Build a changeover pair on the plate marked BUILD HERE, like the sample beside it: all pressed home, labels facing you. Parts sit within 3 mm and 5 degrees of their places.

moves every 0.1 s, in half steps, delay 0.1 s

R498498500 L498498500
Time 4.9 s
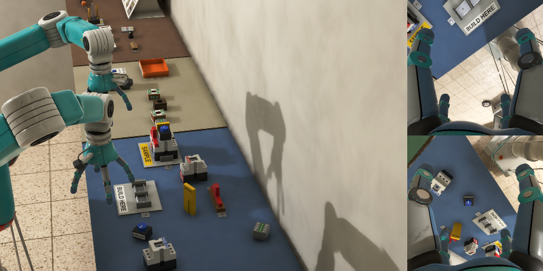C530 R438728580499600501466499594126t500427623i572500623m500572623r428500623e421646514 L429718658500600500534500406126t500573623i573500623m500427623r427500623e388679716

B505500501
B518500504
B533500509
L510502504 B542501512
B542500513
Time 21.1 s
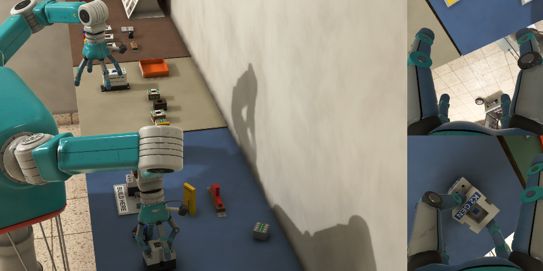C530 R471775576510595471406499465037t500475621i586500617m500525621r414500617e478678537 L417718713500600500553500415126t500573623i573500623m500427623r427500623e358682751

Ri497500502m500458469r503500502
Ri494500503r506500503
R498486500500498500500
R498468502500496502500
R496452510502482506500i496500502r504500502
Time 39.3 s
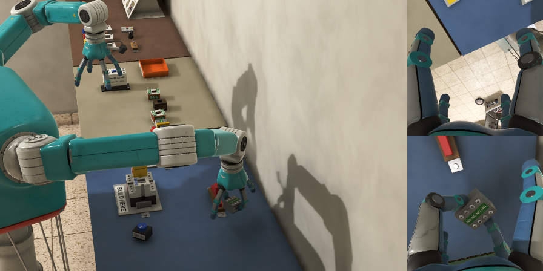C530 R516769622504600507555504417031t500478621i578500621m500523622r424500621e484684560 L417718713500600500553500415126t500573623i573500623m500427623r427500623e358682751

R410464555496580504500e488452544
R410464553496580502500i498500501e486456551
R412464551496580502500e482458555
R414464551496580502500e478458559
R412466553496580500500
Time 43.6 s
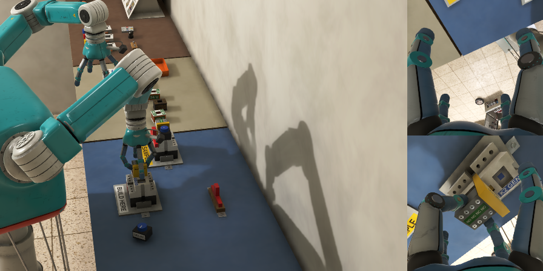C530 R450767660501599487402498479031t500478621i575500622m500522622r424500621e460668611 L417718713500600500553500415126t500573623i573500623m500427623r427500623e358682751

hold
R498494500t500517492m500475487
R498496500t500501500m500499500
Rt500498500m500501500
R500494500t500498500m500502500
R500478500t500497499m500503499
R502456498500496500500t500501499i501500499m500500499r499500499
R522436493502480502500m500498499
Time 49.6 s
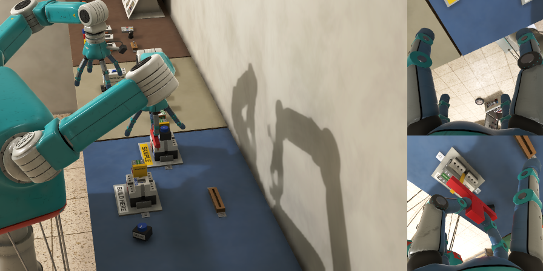C530 R461731650501600500522500402017t500484620i581500620m500514620r421500621e471657581 L417718713500600500553500415126t500573623i573500623m500427623r427500623e358682751

R422580505
R454602502
R480610499
R494596498502498500500e505544538
R498572498
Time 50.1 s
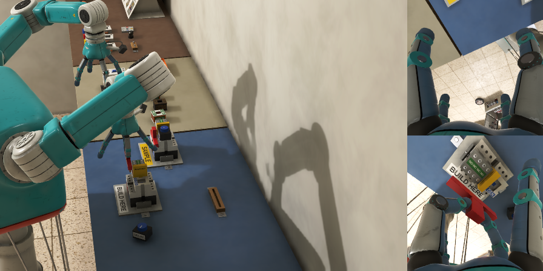C530 R444753651501600500521499402017t500484620i581500620m500514620r421500621e469663594 L417718713500600500553500415126t500573623i573500623m500427623r427500623e358682751

R498540498
hold
R500500500
hold
hold
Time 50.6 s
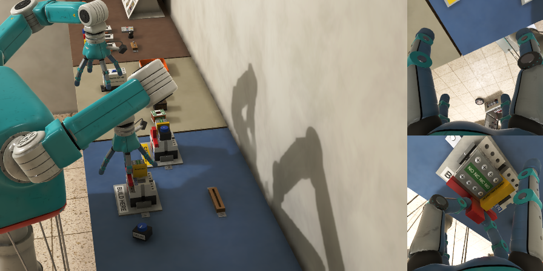C530 R443764651501600500522500403017t500484620i581500620m500514620r421500621e470668598 L416718713500600500553500415126t500573623i573500623m500427623r427500623e358682751

R500500498
R502502496500502498500
R502502496
R502504498
R500508500
R500512500
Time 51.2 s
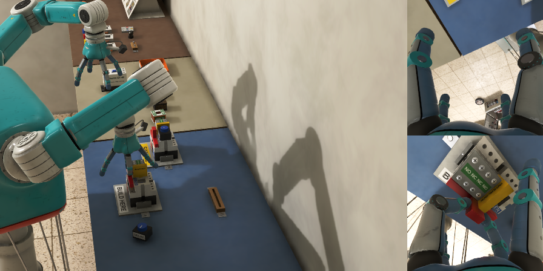C530 R444765651502600500521500402017t500484620i581500620m500514620r421500621e470669598 L416718713500600500553500415126t500573623i573500623m500427623r427500623e358682751

R498514498
R498514498
R498512498
R500512500
R498512500
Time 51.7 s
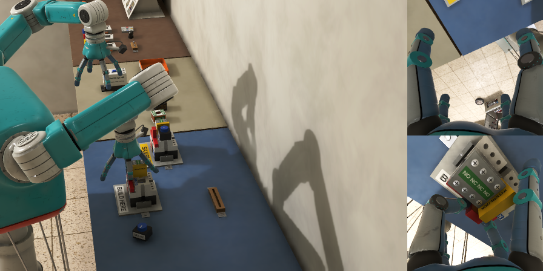C530 R444769651502600500521500402017t500484620i581500620m500514620r421500621e470672599 L417718713500600500553500415126t500573623i573500623m500427623r427500623e358682751

R498518498
R500524498
R500528498
hold
hold
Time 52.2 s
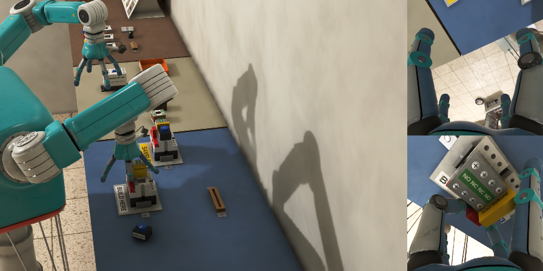C530 R444770651503600501521501402017t500485619i582500619m500515619r421500621e470673600 L416718713500600500553500415126t500573623i573500623m500427623r427500623e358682751

hold
R498516496
R498506496
R498498496
R498492496
R498492498
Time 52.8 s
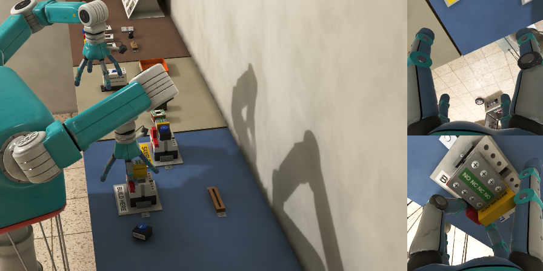C530 R444770651502600501521500402017t500484620i581500620m500515619r421500621e470672599 L417718713500600500553500415126t500573623i573500623m500427623r427500623e358682751

hold
R498494498
hold
Rt500520487i503500498m500472479r501500500
R498496498t500507496i501500499m500489494
Rt500499500i501500500m500501500r499500500
R498498500t500498500m500502500r499500500
R498494500
R498474498
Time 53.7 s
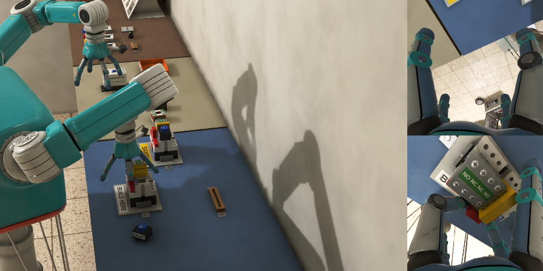C530 R444769651502600500521500402023t500481621i581500620m500517620r421500621e470672599 L417718713500600500553500415126t500573623i573500623m500427623r427500623e358682751

R500452494500502500500t500496501i503500498m500505501r497500498
R509436470502514504500t500487502i508500494m500514502r492500495
R516436439504528510500t500487502i511500492r488500492e519456411
R525468409507538516500t500491502i511500492m500510502r488500491e528474389
R530506391505544520500t500497501i508500494e534500377
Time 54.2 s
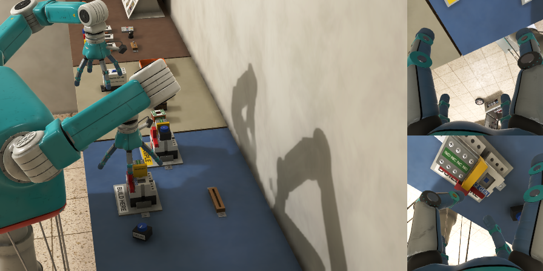C530 R447756642497600503507503400045t500470622i589500614m500528622r413500616e472664588 L416718713500600500553500415126t500573623i573500623m500427623r427500623e358682751

R532532387503548524500i505500496m500502501r493500494e532522375
R530544389501548524500
R526546397499544520500i502500498
R525546407499536518500m500501500
R518542431498522510500
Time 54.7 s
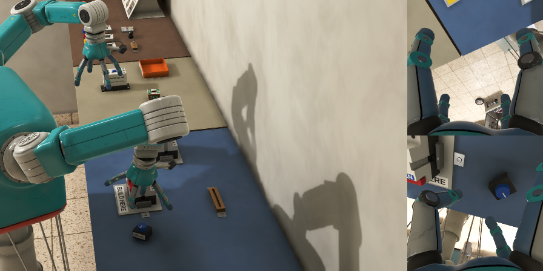C530 R455766613480597510464502407049t500468623i595500609m500531623r405500609e479669554 L417718713500600500553500415126t500573623i573500623m500427623r427500623e358682751

R510534458498510504500i502500498
R505518482
R502504496
hold
hold
R498514500
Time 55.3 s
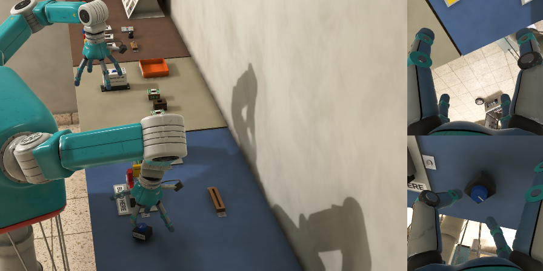C530 R457773605477597511457500410050t500468623i595500610m500532623r404500609e480675544 L416718713500600500553500415126t500573623i573500623m500427623r427500623e358682751

R500532500
R500540498e511522520
R500540498502498502500t500504500i502500498m500496500e509522524
R500534498t500512500m500488500e509522516
R498524500t500512500
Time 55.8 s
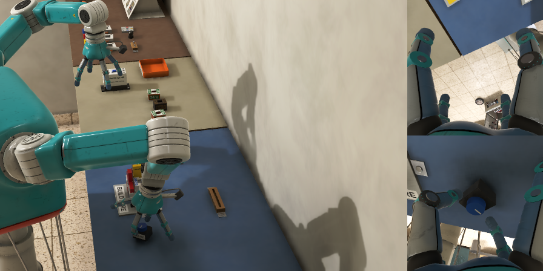C530 R458781605476596511458500409049t500469623i595500610m500531623r404500609e482679548 L417718713500600500553500415126t500573623i573500623m500427623r427500623e358682751

R498512500t500505498i501500499m500493498
Rt500513493i499500500m500480490r502500502
R498500498t500524484i498500502m500464475r504500503
Rt500530479i496500503m500459467r505500504
Ri495500503r505500504
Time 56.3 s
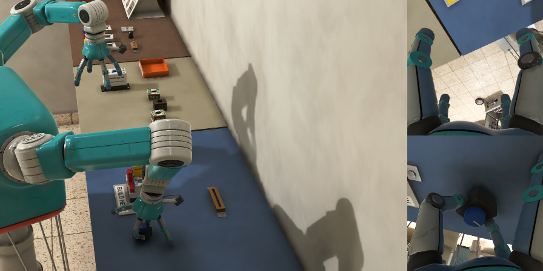C530 R457785605476596511458500409032t500478622i592500612m500523622r406500610e483681550 L416718713500600500553500415126t500573623i573500623m500427623r427500623e358682751

Rt500530480i495500504m500459468r505500504
Rt500529481i494500504r505500504
Ri494500504r506500504
R500494500i497500502r506500504
R500478500500502500500r506500503
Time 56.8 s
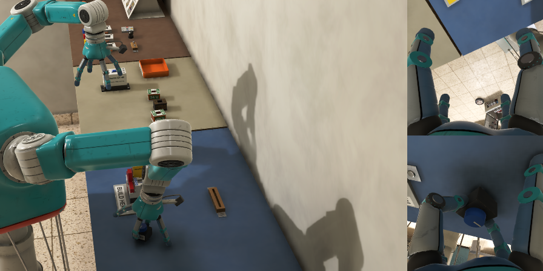C530 R457785605476596511458500409031t500479621i582500619m500523622r414500616e483681549 L417718713500600500553500415126t500573623i573500623m500427623r427500623e358682751

R498458502500506500500r506500503
R497434514498522498500r506500503
R495416530498542496500r505500503
R492418558498556496500e483442527
R491428582498566496500r504500502e488446558
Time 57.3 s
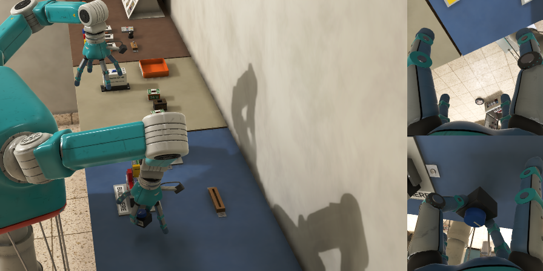C530 R457770610480597515439500421031t500479621i582500619m500523622r422500620e479670549 L416718713500600500553500415126t500573623i573500623m500427623r427500623e358682751

R490448598500570498500e489456582
R490466604502568498500
R490478604504560500500
R489486594504550500500
R492502568504530500500
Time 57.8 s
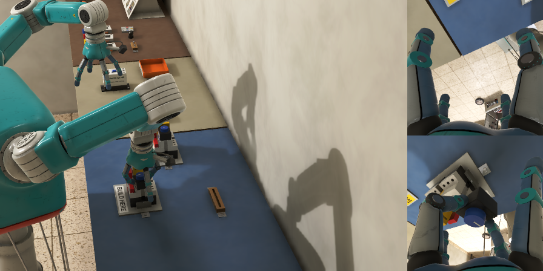C530 R455760635492597522406500465031t500479621i582500619m500523622r425500622e476662568 L416718713500600500553500415126t500573623i573500623m500427623r427500623e358682751

R495514538
R497512514
hold
hold
hold
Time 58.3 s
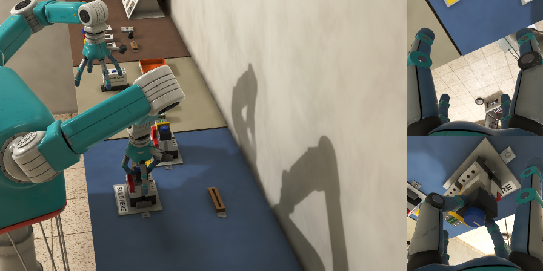C530 R454762645495597525403501477031t500479621i583500619m500523622r425500622e475664579 L417718713500600500553500415126t500573623i573500623m500427623r427500623e358682751

hold
hold
R500498498
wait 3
R498498502500502502500
R498500506500502504500
R498502506
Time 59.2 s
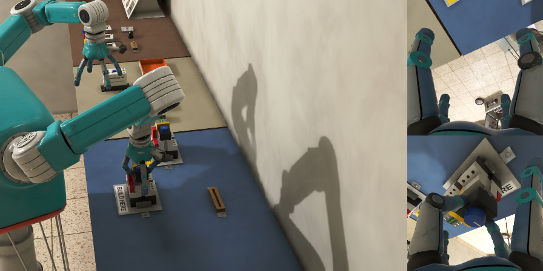C530 R454762646494597525402499478031t500479621i583500619m500523622r425500622e476665579 L416718713500600500553500415126t500573623i573500623m500427623r427500623e358682751

R498504502
R498508500500502500500
R498512498
R498512498
R500510500
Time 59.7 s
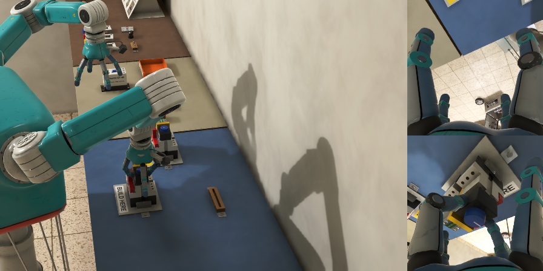C530 R454765646493597525402499479031t500479621i583500619m500523622r425500622e476667581 L417718713500600500553500415126t500573623i573500623m500427623r427500623e358682751

R500510500
R498510498
R498514498
R498518498e500508512
R498522496e501510514
